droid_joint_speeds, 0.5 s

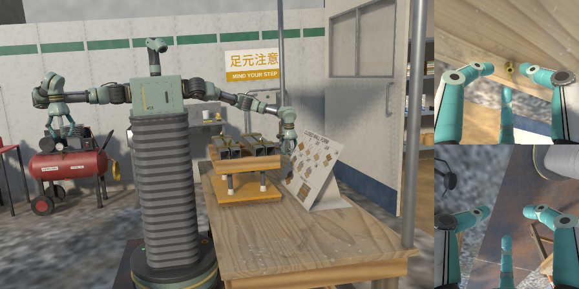R joints 85 82 -68 120 -131 133 90, 347 -429 313, 0 0 -100, 17 98 0, 56, tips 0 -36 146, 31 18 146, -31 18 146. L joints 122 127 -124 66 -131 91 155, 15 755 36, 0 -1 -100, -56 -83 1, 43, tips 0 30 147, 25 -14 147, -25 -15 147. Torso joints 429. Base. Camera 1925 112 537, -97 10 -21, 12 99 -7

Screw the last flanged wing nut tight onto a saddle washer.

[0.00, 0.00, 0.00, 0.00, 0.00, 0.00, 0.00, 0.61, 0.000, 0.000, 0.000, 0.000, 0.000, 0.000, 0.000, 0.000, 0.000, 0.04, -0.01, -0.04, -0.10, 0.01, -0.03, -0.02, 0.69, 0.000, 0.000, 0.000, 0.000, 0.000, 0.000, 0.000, 0.000, 0.000, 0.000, 0.000, 0.000, 0.000]
